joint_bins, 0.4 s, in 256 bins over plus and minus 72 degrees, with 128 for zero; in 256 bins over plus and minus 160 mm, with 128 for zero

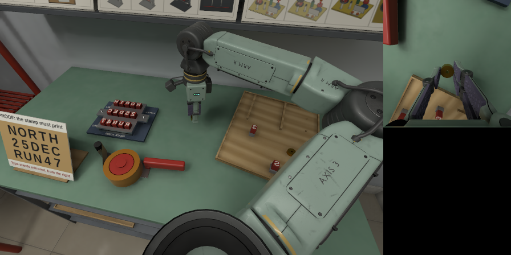R joints 46 104 -80 113 -73 94 -39, 651 94 903, -1 -1 -100, 95 31 -1, 26. Torso joints 609. Base. Head 12 49. Camera 232 16 1335, 64 14 -76, 21 -98 0

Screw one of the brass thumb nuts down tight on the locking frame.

95 130 122 111 127 127 132 46 128 128 128 128 128 128
